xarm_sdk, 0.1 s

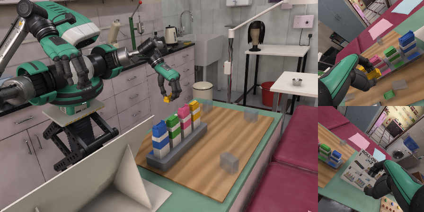R 522 -281 359, 1 0 -100, 100 -1 1, 38, tips 15 20 125, 24 73 125, 6 73 126, -10 41 66, -21 39 59. L 588 78 192, 0 -1 -100, -100 -1 0, 21, tips 15 -29 124, 23 -65 125, 7 -65 125, -10 -43 56, -22 -42 51. Base. Camera 1114 -637 546, -58 71 -40, 79 60 -9
right.set_servo_cartesian([522.2, -280.7, 358.6, 179.4, 0.1, 89.5])
right.set_gripper_position(336)
right.move_thumb(15.1, 20.3, 124.7)
right.move_index(23.5, 73.3, 124.9)
right.move_middle(6.0, 73.3, 125.7)
right.move_ring(-9.9, 40.6, 66.2)
right.move_little(-21.0, 39.3, 59.3)
left.set_servo_cartesian([587.9, 78.4, 192.2, 179.9, -0.3, -89.3])
left.set_gripper_position(182)
left.move_thumb(15.3, -29.1, 123.9)
left.move_index(23.4, -64.7, 125.2)
left.move_middle(6.6, -64.5, 124.8)
left.move_ring(-9.8, -43.0, 55.7)
left.move_little(-22.1, -42.0, 50.7)
base.move(0.0, 0.0, 0.0)

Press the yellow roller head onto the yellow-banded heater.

right.set_servo_cartesian([522.2, -280.9, 358.8, 179.4, 0.1, 89.5])
right.set_gripper_position(332)
right.move_thumb(15.1, 20.5, 124.7)
right.move_middle(6.0, 73.2, 125.7)
right.move_ring(-9.9, 40.8, 65.9)
right.move_little(-20.9, 38.5, 59.8)
left.set_servo_cartesian([623.9, 113.0, 215.8, 180.1, -0.1, -89.0])
left.set_gripper_position(53)
left.move_thumb(16.8, -49.6, 116.7)
left.move_index(22.4, -53.1, 121.5)
left.move_middle(5.5, -53.5, 120.3)
left.move_ring(-9.9, -43.3, 55.6)
left.move_little(-21.8, -42.0, 50.6)
base.move(-0.1, 0.0, 0.0)
